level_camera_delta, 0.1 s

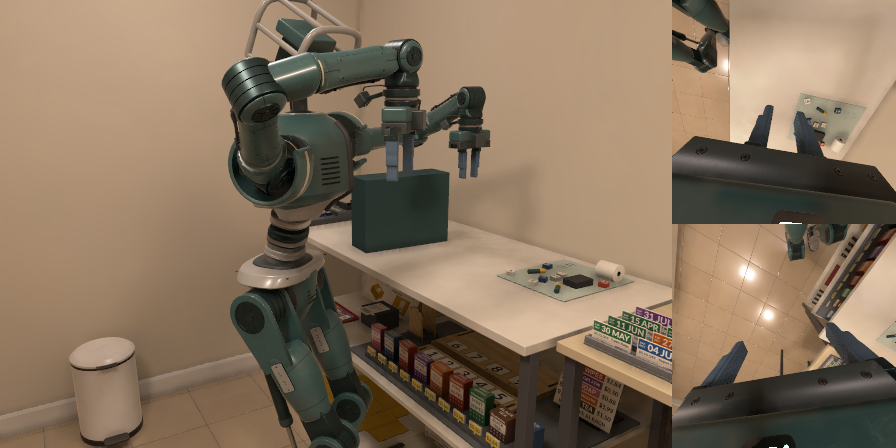R 121 165 1074, 0 100 0, 35 0 94, 110. L 369 256 1572, 0 100 0, 88 0 47, 30. Base. Camera 562, 0 24 97, 100 2 0

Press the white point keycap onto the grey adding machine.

R499500501500500500500 L499500501500500500500 B537478500
